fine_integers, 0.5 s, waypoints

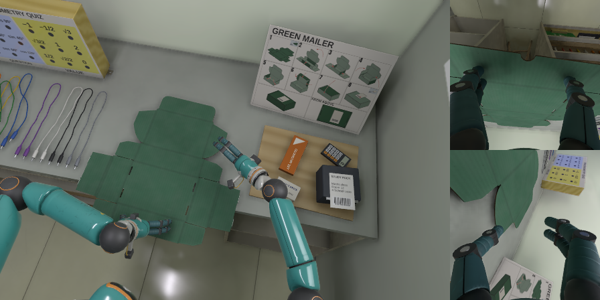R 653 -153 935, 56 75 -34, -1 41 91, 68, tips 0 -45 146, 12 40 147, -12 40 147. L 380 39 853, 37 0 -93, -5 100 -3, 126, tips 0 75 145, 12 -74 146, -12 -74 146. Base. Camera 229 -231 1855, 41 7 -91, 23 -97 3
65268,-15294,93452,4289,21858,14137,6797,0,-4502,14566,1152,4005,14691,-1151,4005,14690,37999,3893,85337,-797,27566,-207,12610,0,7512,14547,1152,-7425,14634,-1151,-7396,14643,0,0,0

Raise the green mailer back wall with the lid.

69378,-16854,93087,5621,20230,15362,4781,0,-3508,14516,1151,3311,14640,-1152,3311,14639,38011,3857,84045,-757,27615,-214,12610,0,7558,14522,1152,-7382,14637,-1151,-7381,14637,28,-19,0
